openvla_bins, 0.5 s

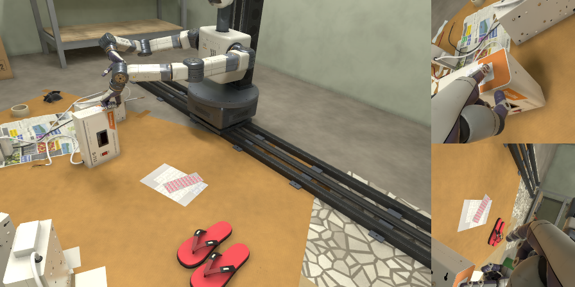R -524 -342 1501, -19 90 -40, 95 26 13, 72, tips 15 -12 123, 15 105 124, 6 44 74, -10 40 66, -22 39 59. L -472 -149 1385, 13 87 47, 90 10 -43, 1, tips 33 -78 95, 27 -147 93, 5 -40 64, -10 -38 59, -22 -38 55. Base. Camera 962, 7 -83 -55

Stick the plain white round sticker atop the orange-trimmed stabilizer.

128 128 128 128 128 128 190 128 128 128 128 128 128 128 128 128 128 128 128 128 128 128 166 98 94 128 128 128 2 128 128 128 128 131 132 128 128 128 128 128 128 128 128 128 128 128 128
